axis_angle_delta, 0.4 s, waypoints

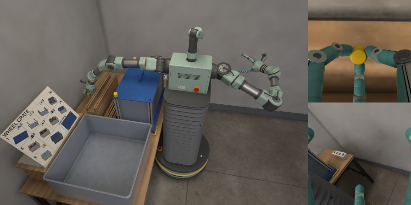R 333 -410 1044, 70 70 -13, 27 -44 -86, 142, tips 0 -82 146, 71 41 146, -71 41 146. L 59 902 720, -1 42 -91, 85 48 21, 21, tips 0 18 145, 18 -10 145, -15 -9 145. Base. Camera -1164 -36 1892, 71 18 -68, 23 -97 -3

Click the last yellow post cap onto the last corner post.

right position: 0.0 0.0 0.0; thumb: 0.0 -0.1 0.1; index: 0.0 0.0 0.0; middle: 0.0 0.0 0.0
left position: 1.7 -4.9 15.4; rotation: 0.10 0.08 0.99 2.1; gripper: 0.7; thumb: 0.0 -2.2 -1.3; index: -2.9 1.9 -2.1; middle: 2.8 1.5 -2.0
base: 0.0 0.0 0.0
